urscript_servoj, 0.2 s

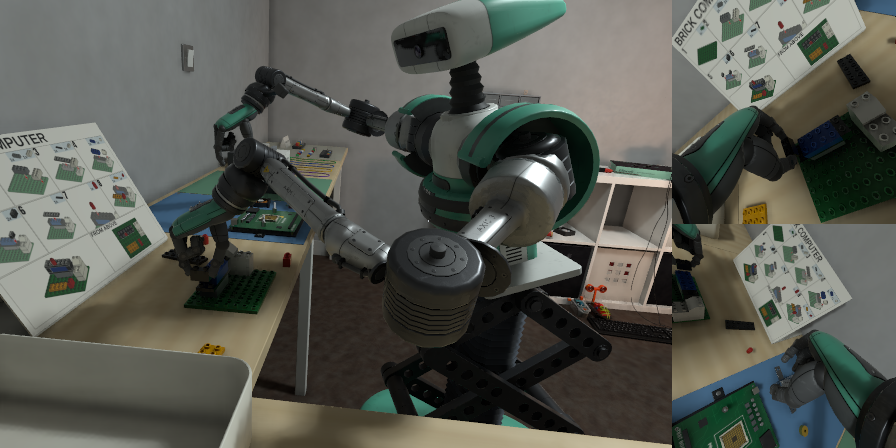R joints 109 72 -75 108 89 -71 13, 559 -266 188, -1 0 -100, 91 42 -1, 25, tips 15 19 124, 15 74 125, 6 44 74, -10 40 66, -21 39 60. L joints 80 44 -62 111 48 -80 48, 582 104 68, 0 0 -100, -98 20 0, 14, tips 16 -27 124, 16 -67 125, 6 -45 63, -10 -42 56, -22 -42 51. Torso joints 132. Base. Camera 464 778 379, -15 -94 -31, -99 14 6
servoj([1.9003, 1.2613, -1.3094, 1.8919, 1.5557, -1.2323, 0.2227]) # right
rq_move(190) # right
set_thumb([0.015, 0.019, 0.124]) # right
set_index([0.015, 0.074, 0.125]) # right
set_middle([0.006, 0.044, 0.074]) # right
set_ring([-0.010, 0.040, 0.066]) # right
set_little([-0.021, 0.039, 0.060]) # right
servoj([1.3972, 0.7634, -1.0848, 1.9373, 0.8300, -1.3916, 0.8405]) # left
rq_move(219) # left
set_thumb([0.016, -0.027, 0.124]) # left
set_index([0.016, -0.067, 0.125]) # left
set_middle([0.006, -0.045, 0.063]) # left
set_ring([-0.010, -0.042, 0.056]) # left
set_little([-0.022, -0.042, 0.051]) # left
set_torso([0.132])
set_base([0.000, 0.000, 0.0000])

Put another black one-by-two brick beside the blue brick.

rq_move(191) # right
set_index([0.015, 0.075, 0.125]) # right
set_middle([0.007, 0.044, 0.073]) # right
servoj([1.3866, 0.7653, -1.0876, 1.9667, 0.8289, -1.3924, 0.8434]) # left
rq_move(254) # left
set_thumb([0.021, -0.063, 0.108]) # left
set_index([0.021, -0.031, 0.108]) # left
set_middle([0.006, -0.044, 0.063]) # left
set_little([-0.021, -0.041, 0.051]) # left
set_base([0.000, 0.000, 0.0001])
